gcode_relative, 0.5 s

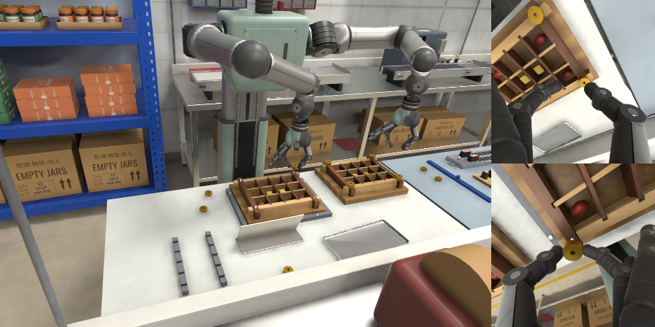R 298 74 93, -1 0 -100, -44 -90 0, 22, tips 0 -21 144, 23 87 141, 0 18 146, -23 79 145. L 377 455 171, 0 0 -100, 62 78 0, 28, tips 0 24 145, 23 -101 131, 0 -22 147, -23 -103 129. Base. Camera 1252 -458 713, -81 29 -50, 31 95 4

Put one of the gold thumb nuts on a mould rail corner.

T1 G91 G1 X-0.3 Y0.3 Z-5.0 A0.0 B0.0 C-0.2 S7.2
T2 G91 G1 X0.0 Y0.0 Z0.0 A0.0 B0.0 C0.0 S28.1
